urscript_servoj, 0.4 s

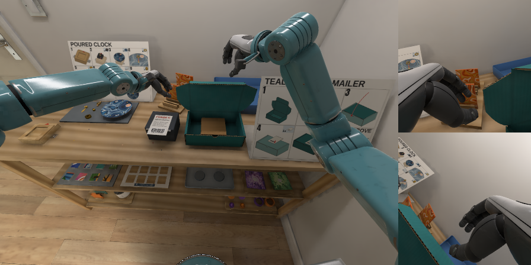R joints 69 28 -28 107 28 -81 28, 653 -184 282, 47 9 -88, 87 14 48, 37, tips 15 21 125, 21 73 125, 4 73 125. L joints 104 24 -103 69 71 -23 69, 723 37 166, 17 -57 -81, -97 4 -23, 24, tips 15 -27 124, 21 -66 125, 4 -66 125. Torso joints 231. Base. Camera 179 -11 485, 68 -10 -73, -14 -99 0
servoj([1.2018, 0.4932, -0.4880, 1.8693, 0.4973, -1.4182, 0.4901]) # right
rq_move(157) # right
set_thumb([0.015, 0.021, 0.125]) # right
set_index([0.021, 0.073, 0.125]) # right
set_middle([0.004, 0.073, 0.125]) # right
servoj([1.8188, 0.4149, -1.8011, 1.2117, 1.2453, -0.3972, 1.1968]) # left
rq_move(191) # left
set_thumb([0.015, -0.027, 0.124]) # left
set_index([0.021, -0.066, 0.125]) # left
set_middle([0.004, -0.066, 0.125]) # left
set_torso([0.231])
set_base([0.000, 0.000, 0.0000])

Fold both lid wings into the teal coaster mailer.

servoj([1.4095, 0.4824, -0.4901, 1.4342, 0.8143, -1.4904, 0.1500]) # right
rq_move(139) # right
set_thumb([0.015, 0.016, 0.125]) # right
set_index([0.021, 0.076, 0.125]) # right
set_middle([0.004, 0.077, 0.125]) # right
servoj([1.8188, 0.4148, -1.8012, 1.2111, 1.2480, -0.3968, 1.1942]) # left
set_thumb([0.015, -0.027, 0.125]) # left
set_base([0.000, 0.000, -0.0001])
